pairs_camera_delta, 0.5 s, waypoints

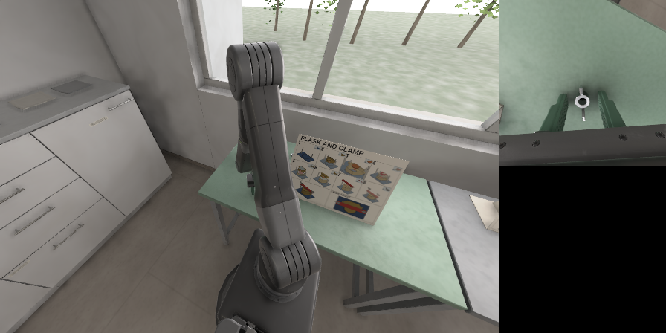R 43 128 836, 0 69 73, -100 5 -5, 42. Base. Camera 1563, 0 -68 -73

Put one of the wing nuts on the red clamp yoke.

position x=+0 y=+0 z=+0 rotation rx=+0.4 ry=+0.0 rz=+0.5 grip=-41 | base forward=+0 left=+0 turn_left=+0.0
